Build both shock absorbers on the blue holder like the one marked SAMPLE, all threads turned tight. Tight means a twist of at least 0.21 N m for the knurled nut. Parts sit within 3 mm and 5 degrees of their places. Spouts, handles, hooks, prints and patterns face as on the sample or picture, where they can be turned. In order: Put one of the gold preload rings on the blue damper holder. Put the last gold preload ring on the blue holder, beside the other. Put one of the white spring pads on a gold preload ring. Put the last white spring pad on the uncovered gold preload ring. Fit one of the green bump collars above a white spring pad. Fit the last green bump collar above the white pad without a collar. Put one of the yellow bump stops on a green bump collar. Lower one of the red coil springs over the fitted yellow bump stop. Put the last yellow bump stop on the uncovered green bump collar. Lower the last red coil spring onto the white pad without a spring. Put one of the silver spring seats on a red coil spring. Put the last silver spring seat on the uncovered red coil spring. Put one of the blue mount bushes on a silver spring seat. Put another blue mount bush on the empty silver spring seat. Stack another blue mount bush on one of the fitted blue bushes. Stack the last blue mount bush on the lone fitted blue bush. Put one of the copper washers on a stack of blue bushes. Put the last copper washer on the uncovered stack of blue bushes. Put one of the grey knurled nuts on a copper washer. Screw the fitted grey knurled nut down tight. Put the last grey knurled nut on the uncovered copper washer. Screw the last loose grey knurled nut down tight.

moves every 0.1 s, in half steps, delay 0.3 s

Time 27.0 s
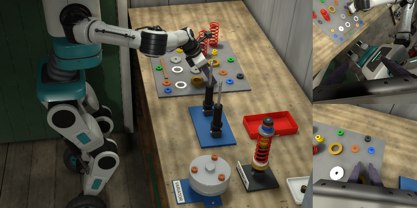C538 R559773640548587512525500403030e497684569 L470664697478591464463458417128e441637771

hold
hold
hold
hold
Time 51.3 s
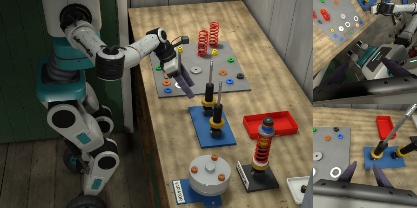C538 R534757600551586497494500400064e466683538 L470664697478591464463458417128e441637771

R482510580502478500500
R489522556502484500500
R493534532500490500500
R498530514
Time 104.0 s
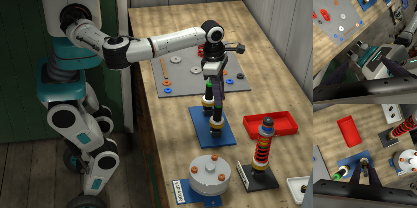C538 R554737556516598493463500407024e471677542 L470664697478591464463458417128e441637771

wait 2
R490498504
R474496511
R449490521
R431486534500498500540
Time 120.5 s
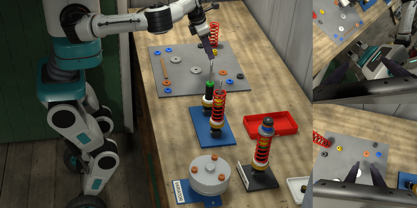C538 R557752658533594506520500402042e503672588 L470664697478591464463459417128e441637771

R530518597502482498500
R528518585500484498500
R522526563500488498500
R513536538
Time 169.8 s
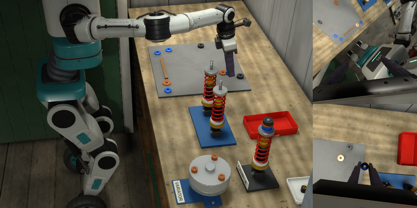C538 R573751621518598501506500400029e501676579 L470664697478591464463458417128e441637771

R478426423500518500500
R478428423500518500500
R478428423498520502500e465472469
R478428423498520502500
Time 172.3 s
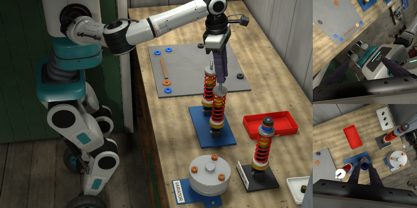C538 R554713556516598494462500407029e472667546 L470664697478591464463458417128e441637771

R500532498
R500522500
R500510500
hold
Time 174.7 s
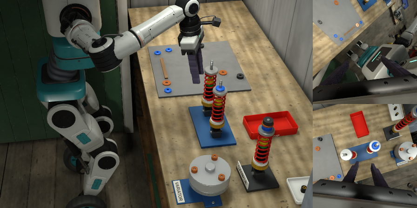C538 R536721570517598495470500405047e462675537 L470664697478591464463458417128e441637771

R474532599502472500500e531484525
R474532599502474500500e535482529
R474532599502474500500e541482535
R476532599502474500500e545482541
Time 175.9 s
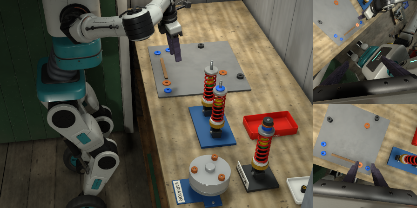C538 R519742638517598505534499406047e488663563 L470664697478591464463458417128e441637771

R474532597502474500500e534508587
R472532597502476500500e530512589
R474532597502476500500e524514591
R474532597502474500500
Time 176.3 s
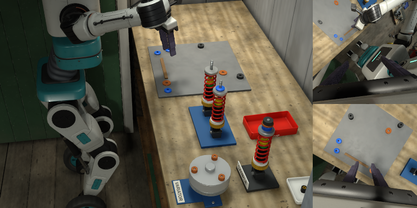C538 R513748659515599508552499415047e498663581 L470664697478591464463459417128e441637771

R474532597502474500500
R476528589500476500500
R478528577500480500500
R485534554502486500500
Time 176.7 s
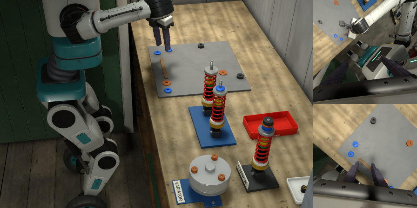C538 R507756681513599511567500426047e503666602 L470664697478591464463458417128e441637771

R493540530502492500500
R500532510
R500520502
R500510500
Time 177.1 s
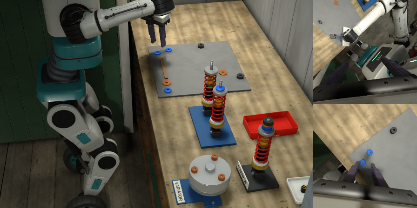C538 R502762697511599513578500437047e504672618 L470664697478591464463458417128e441637771

hold
hold
hold
R500508500
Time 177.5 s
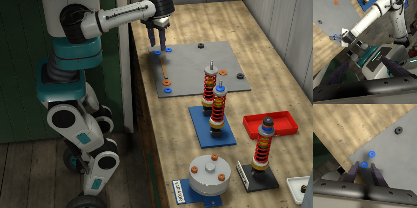C538 R502768699511599513578500438047e504675620 L470664697478591464463458417128e441637771

R500518500
R498524500
R500524500
R500520500
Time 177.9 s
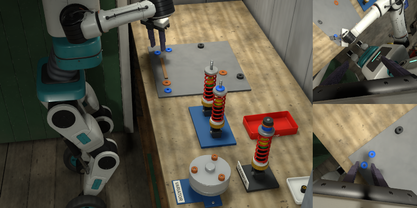C538 R502769699510599513578500438047e505676620 L470664697478591464463458417128e441637771

R500516500
hold
hold
R500500500500500498460
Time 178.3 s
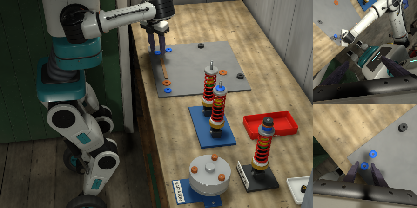C538 R502774699510599513578500438047e505679621 L470664697478591464463458417128e441637771

R500500500500500500460
R500500500500500500460
R502500500500500500465
hold
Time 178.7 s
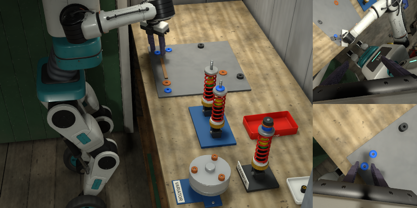C538 R502774699511598513578499438046e505679621 L470664697478591464463458417128e441637771

R500500500
hold
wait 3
R500486500
R502470496
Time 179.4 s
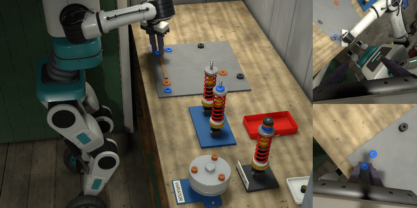C538 R502774699511599513578500438029e505679621 L470664697478591464463458417128e441637771

R509456478500506500500
R517448458500512500500e499462452
R528442437500520500500e496454436
R534442421500524500500
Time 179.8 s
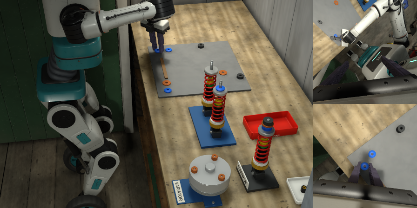C538 R503770698511598513578500438029e505677620 L470664697478591464463458417128e441637771

R536444413500526502500
R538444413500528502500
R538442413498528500500
R536442413498526500500
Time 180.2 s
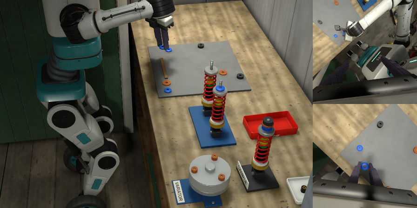C538 R509758683513598512568500426029e504669606 L470664697478591464463458417128e441637771

R536442413498526500500e468472425
R538444411498526500500
R538442413498526500500
R538442413498528500500
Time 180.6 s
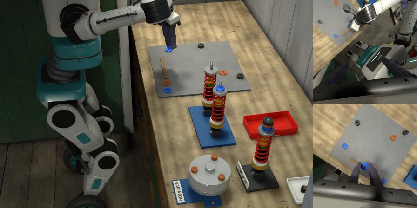C538 R517745664515598510551501414029e499663587 L470664697478591464463458417128e441637771

R538442413498528500500
R538442413500526500500e463492449
R538442413500526500500e463490455
R536444411498526500500
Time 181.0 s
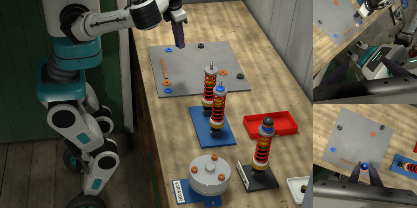C538 R525732645517598506533500405029e492660571 L470664697478591464463458417128e441637771

R536444411498528500500
R538444413498528500500
R538444411498526500500
R538448409498524500500e478494483
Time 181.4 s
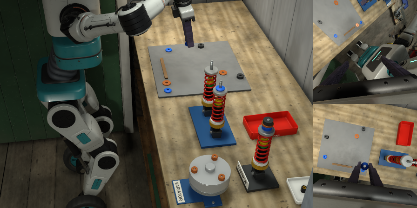C538 R532721628517598503516501401029e484659561 L470664697478591464463458417128e441637771

R538456407498522500500e480494486
R538466409498518500500e486500488
R536480417498514498500e490506488
R532494429498510498500e494508490
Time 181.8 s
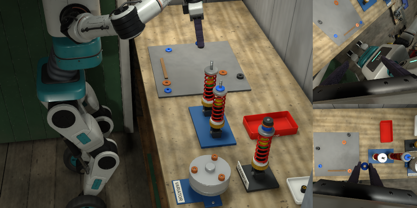C538 R542708606517599500494501400029e478659555 L470664697478591464463458417128e441637771

R521514451500506500500
R513532472
R506532488
R502522498498500498500
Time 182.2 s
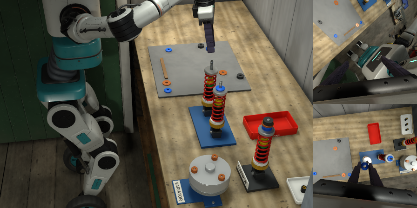C538 R549705589517599498485500401029e476659553 L470664697478591464463458417128e441637771

R500510500
hold
hold
hold
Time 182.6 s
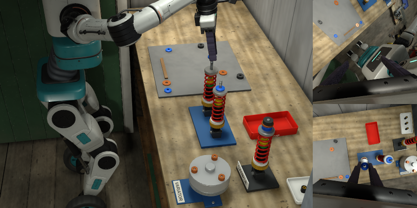C538 R550710587517598497484500401029e476662551 L470664697478591464463458417128e441637771

R500506502
R500514502
R500518500
R500518500
R500524500
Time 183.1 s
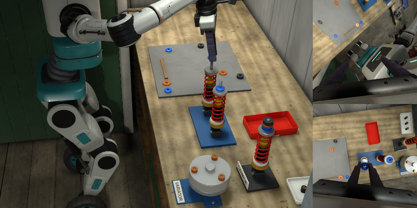C538 R550711587518598497484500401029e476663551 L470664697478591464463458417128e441637771

R500532500
R500532500
R500528500
R500520500
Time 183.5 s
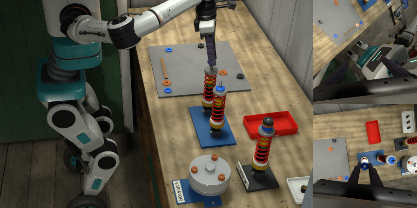C538 R550716587518598497484500401029e476665550 L470664697478591464463458417128e441637771

R500514500
R500508500
hold
hold
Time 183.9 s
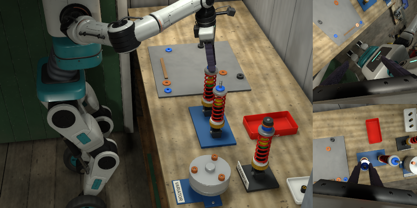C538 R550722587517598497484500401029e476667549 L470664697478591464463458417128e441637771

R500502500502500502518
hold
R500502500500500500500
hold
hold
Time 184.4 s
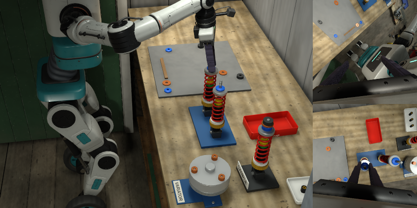C538 R550722587517598497484500401029e476667548 L470664697478591464463458417128e441637771

hold
hold
hold
R488496502
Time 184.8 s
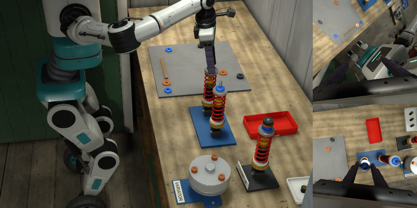C538 R550722587517598497484500401047e476667548 L470664697478591464463458417128e441637771

R472492505
R452490517500498500500e476496483
R439494533500494500500
R451508559500488500500
R468524581500480502500
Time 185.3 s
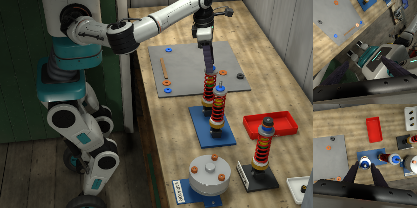C538 R547722588517598497484500401047e474668547 L470664697478591464463458417128e441637771

R478534597500476502500
R479538604500474502500e537484537
R479538606502474500500e539482543
R479536606502474500500e543486549
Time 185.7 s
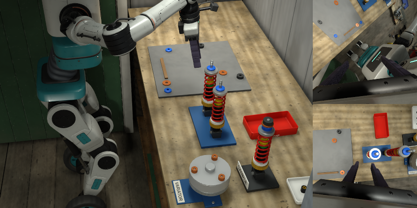C538 R537723599518598499493500400047e473667547 L470664697478591464463458417128e441637771

R479538604502474500500e545490553
R479538604502474500500
R479536604502474500500
R479536606500474500500
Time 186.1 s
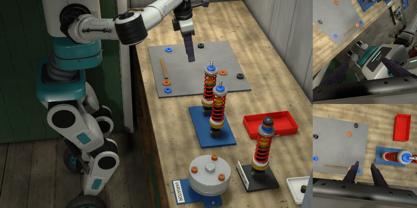C538 R532731622517598502513500401047e482663556 L470664697478591464463458417128e441637771

R479538604500474500500e544502577
R479538604502472500500e538502579
R479536604502472500500
R479536606502474500500
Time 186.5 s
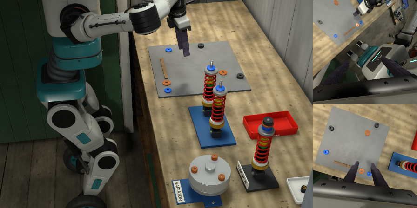C538 R528739645517599505532499405047e493663571 L470664697478591464463459417128e441637771

R479536606502474500500
R479538604502474500500
R479538604502474498500e514522590
R480536602502474498500e508524592
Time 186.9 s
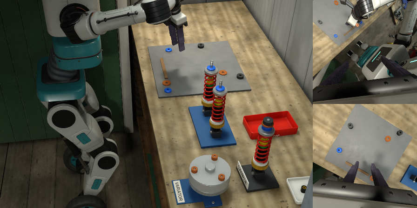C538 R523748667515599508550500413047e501664590 L470664697478591464463459417128e441637771

R480534596502476500500e504530586
R484534588502478500500e498528578
R488538562502484498500e497526560
R493542536500490498500e499530536
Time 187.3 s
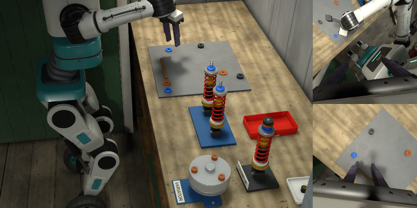C538 R519755687513599511564500424047e504670610 L470664697478591464463459417128e441637771

R498534516e502526514
R500524504e502516502
R500512500e500502498
hold
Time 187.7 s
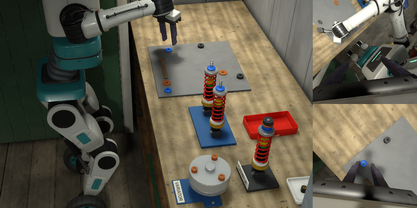C538 R515764704511599512575500434047e504676624 L470664697478591464463458417128e441637771

hold
hold
R500508500
R500518500
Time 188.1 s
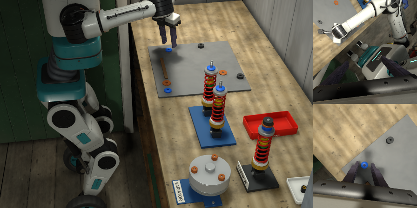C538 R515768705512598513575500434047e504678625 L470664697478591464463458417128e441637771

R500524500
R500526500
R500522500
R500514500
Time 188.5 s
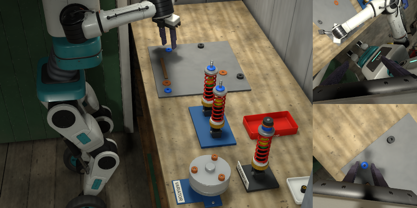C538 R515770705512598513575500434047e504679625 L470664697478591464463458417128e441637771

R502506500
hold
hold
R500500500500500500460
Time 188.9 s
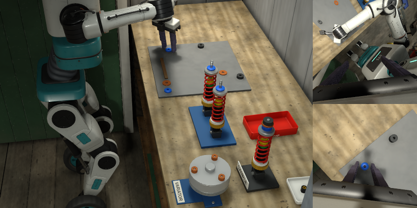C538 R515774705512598513575500434047e504682626 L470664697478591464463458417128e441637771

R500500500500500500460
R500500500500500500460
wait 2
R500500500500500500470
hold
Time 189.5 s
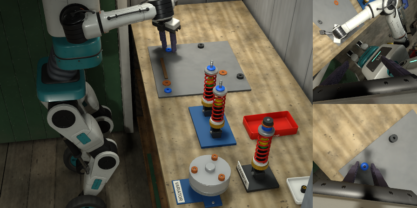C538 R516774705512598513575500434046e504682626 L470664697478591464463458417128e441637771

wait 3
R500488500
R500474496
R504460480500506500500
R511452460500512502500
R518450436500518502500
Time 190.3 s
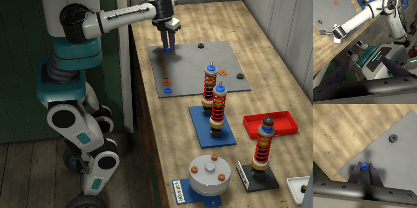C538 R515773705512598513575500434030e504681626 L470664697478591464463458417128e441637771

R522452417500522500500
R522452409500524500500
R524452409500526502500e490462418
R524452409498526502500
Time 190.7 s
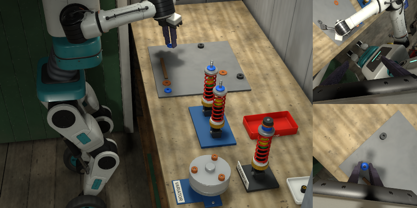C538 R518764697512598512570500428030e505675617 L470664697478591464463458417128e441637771

R524450407498526500500
R524450407498526500500
R526452407498526502500
R524452407498526502500
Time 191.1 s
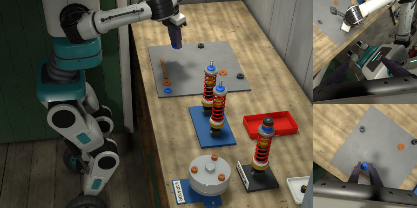C538 R523753677514598510555501416030e503667598 L470664697478591464463458417128e441637771

R524452409498524500500e466482431
R524452409498524500500e462482435
R524452407498526500500e461488439
R524452407500526500500e461494441
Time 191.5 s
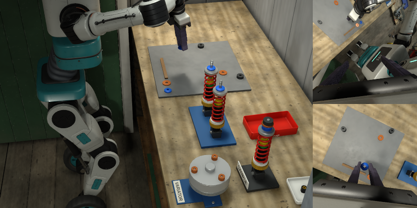C538 R528742656516599507537501407030e497663580 L470664697478591464463458417128e441637771

R524452407500526500500
R524452407498526500500
R524450409498526500500
R524450409498526500500
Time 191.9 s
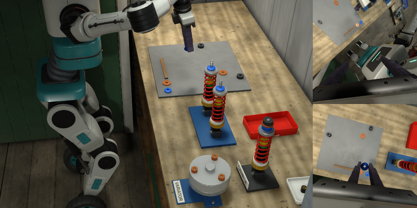C538 R534731636517598504519501402030e489661566 L470664697478591464463458417128e441637771

R526452407498526500500e471496471
R524452407498526500500e473496475
R524452407498526500500e474496479
R524454407498524500500
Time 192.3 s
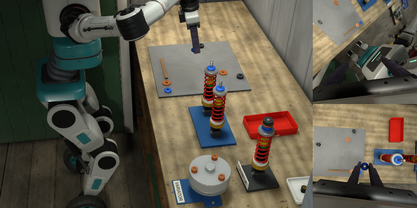C538 R539721616517598501500501400030e481661556 L470664697478591464463458417128e441637771

R524458405498522500500
R526466403498520500500
R526474401500518500500
R526484399498514500500
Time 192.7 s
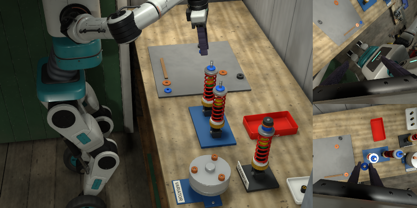C538 R544710596517599497481501402030e476661552 L470664697478591464463458417128e441637771

R526492401498512498500e494500494
R524498409498510498500
R520502424498506498500
R513518448498504500500
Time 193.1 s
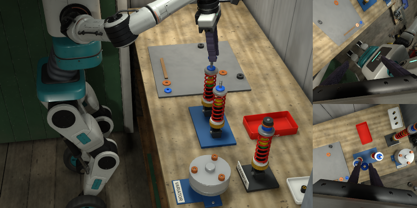C538 R550704574516599495468501405030e474662549 L470664697478591464463458417128e441637771

R509532470
R504532486
R502522496
R500510502
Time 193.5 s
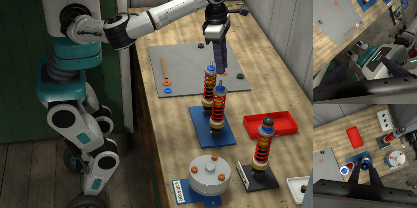C538 R554706558516599494463500407030e473663548 L470664697478591464463458417128e441637771

R500502502
hold
hold
R500506500
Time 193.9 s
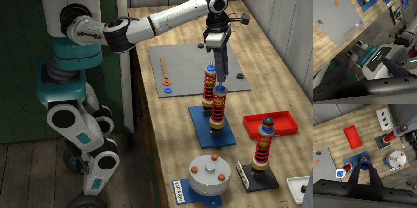C538 R554711556516599494463500407030e473666547 L470664697478591464463458417128e441637771

R500514500
R500520500500502500500
R500522500
R500526500
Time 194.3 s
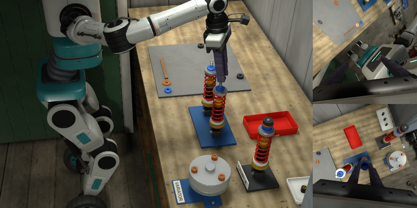C538 R554711556516598494463500407030e473666547 L470664697478591464463458417128e441637771

R500530500
R500526500
R500518500
hold
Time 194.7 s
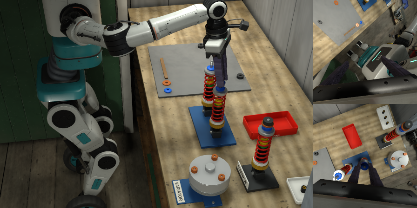C538 R554717556516598493462500407030e472668546 L470664697478591464463458417128e441637771

R500502500
hold
hold
R500502500500500500517
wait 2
R500502500
